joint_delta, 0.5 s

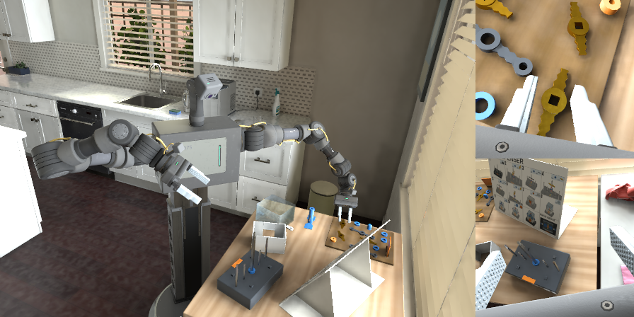R joints 113 49 -75 122 -56 9 -60, 507 -119 489, 41 71 -58, 86 -50 0, 110. L joints 97 101 -144 74 -13 43 -131, 296 698 40, 56 -38 -73, -56 -83 0, 36. Torso joints 815. Base. Camera 1372 -379 1016, -83 36 -42, 38 92 4

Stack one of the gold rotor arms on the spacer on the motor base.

R500500500502500499501500 L342434468482772495662500 T501 B500500500
